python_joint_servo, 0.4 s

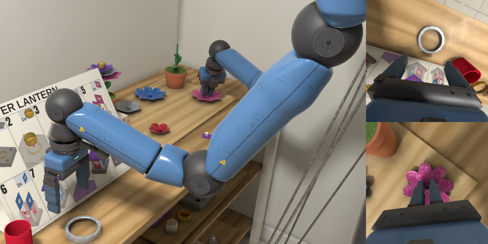R joints 31 21 81 -8 -78 -161, 558 -536 32, 27 -33 -90, -77 -64 0, 16. L joints 13 24 92 0 -115 -13, 551 323 89, 0 0 -100, 0 100 0, 94. Torso joints 664. Base. Camera -2 991 720, 35 -82 -45, -90 -42 7
right.servo_j([0.535, 0.373, 1.410, -0.147, -1.369, -2.805])
right.gripper.move(0.016)
left.servo_j([0.225, 0.413, 1.598, 0.000, -2.010, -0.225])
left.gripper.move(0.094)
torso.move(0.664)
base.move(0.000, 0.000, 0.000)

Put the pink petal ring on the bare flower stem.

right.servo_j([0.540, 0.422, 1.484, -0.139, -1.490, -2.836])
right.gripper.move(0.011)
